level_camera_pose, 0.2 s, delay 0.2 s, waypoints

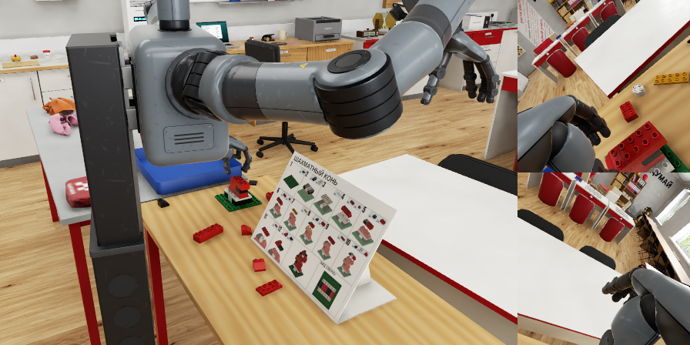R 382 227 888, 1 100 0, 95 -1 30, 96, tips 17 -13 122, 29 106 123, 6 107 125, -18 107 121. L -74 641 1476, 0 100 -1, -89 0 -45, 43, tips 17 -16 123, 26 -76 125, 6 -76 125, -13 -41 60. Base. Camera 760, 0 40 91, 100 0 0
R596557472501600500595499530096t500500500i500500500m500500500r500500500 L482660619500600499411500455043t500500500i500500500m500500500r500500500 B500500500

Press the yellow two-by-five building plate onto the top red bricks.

R596557472500600500596500530096 L482659619501600500411500455048t500502500i500497500m500497500r500500505
